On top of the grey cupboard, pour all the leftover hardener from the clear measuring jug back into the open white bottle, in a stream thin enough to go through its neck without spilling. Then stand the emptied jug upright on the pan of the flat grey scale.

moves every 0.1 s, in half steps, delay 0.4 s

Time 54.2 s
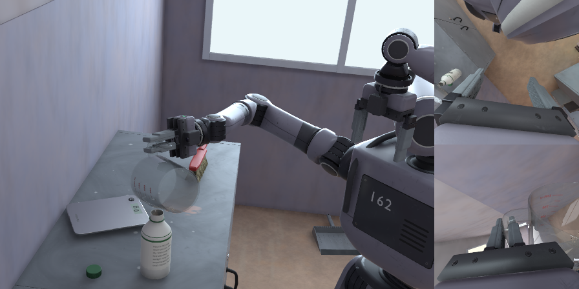C524 R468632529431494428514597478014e537645633 L590612503500600500565501424094e651587480

hold
hold
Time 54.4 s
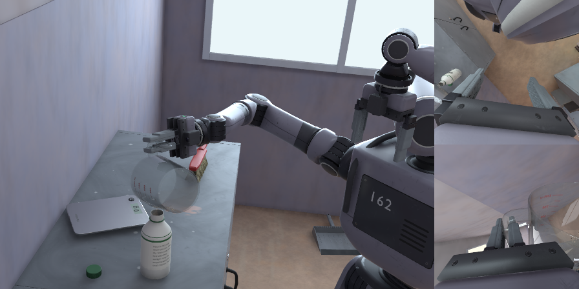C524 R468632529431494428514597478014e537645633 L590612503500600500565501424094e651587480

hold
hold
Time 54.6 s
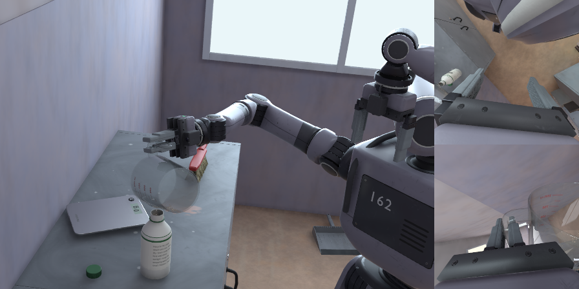C524 R468632529431494428514597478014e537645633 L590612503500600500565501424094e651587480

hold
hold
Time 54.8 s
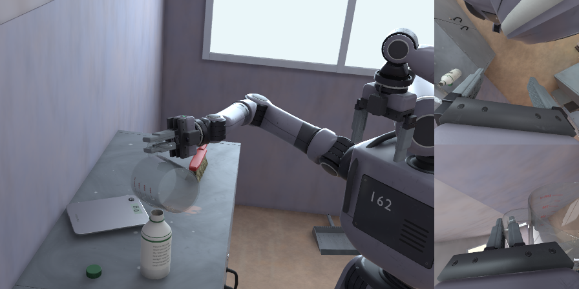C524 R468632529431494428514597478014e537645633 L590612503500600500565501424094e651587480

hold
hold
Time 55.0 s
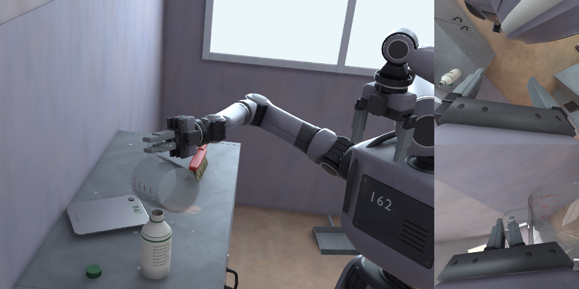C524 R468632529431494428514597478014e537645633 L590612503500600500565501424094e651587480

hold
hold
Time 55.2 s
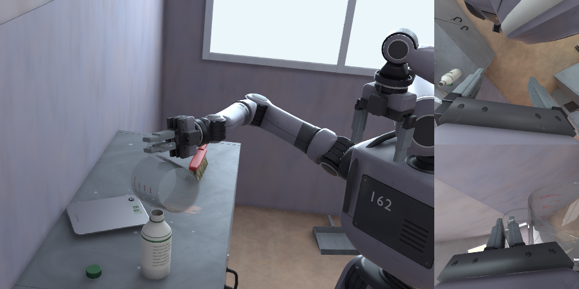C524 R468632529431494428514597478014e537645633 L590612503500600500565501424094e651587480

R509498484509500504500
R519496467519500510500
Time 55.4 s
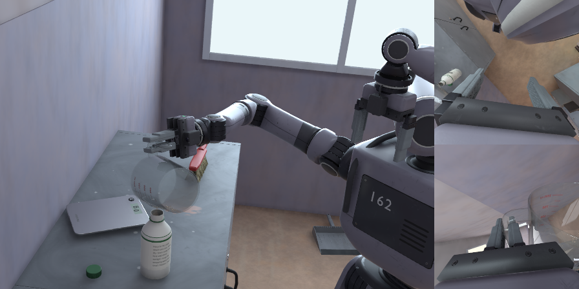C524 R468632529431494428514597478014e537645633 L590612503500600500565501424094e651587480

R526496453526500515500e488468474
R530498450531500518500e489462470
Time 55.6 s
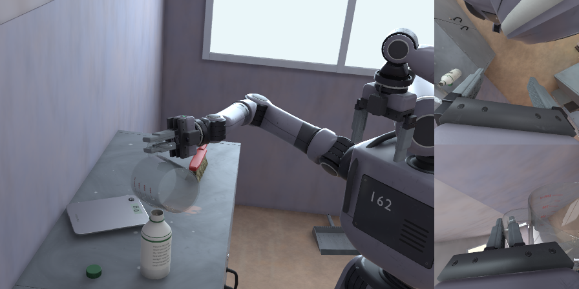C524 R468632529431494428514597478014e537645633 L590612503500600500565501424094e651587480

R531504448533500519500
R529504448533500519500
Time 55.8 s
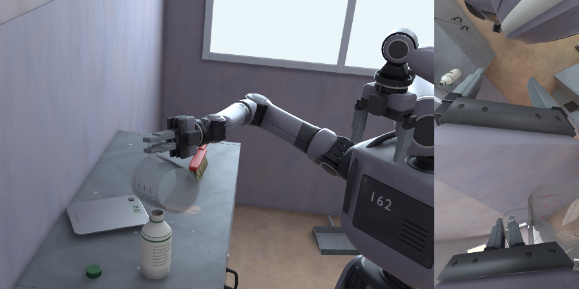C524 R469632528431495428513597480014e536644632 L590612503500600500565501424094e651587480

R526502451533500517500
R520494461533500517500
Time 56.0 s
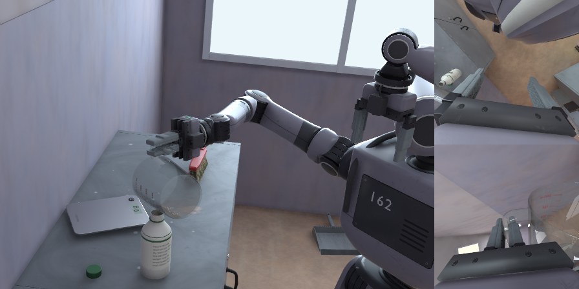C524 R471631523431498427507599490014e535640630 L590612503500600500565501424094e651587480

R508470482530502516500
R494444501526506515500
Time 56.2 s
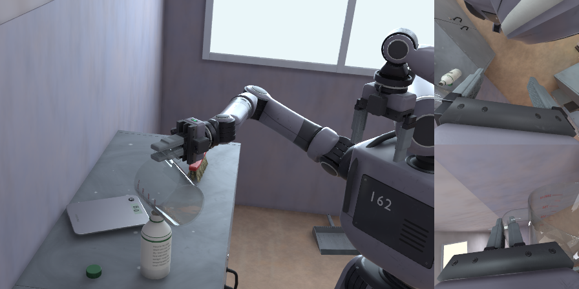C524 R474632518431502427500600502014e534635626 L590612503500600500565501424094e651587480

R482426519523508513500
R470428531523508513500e539442493
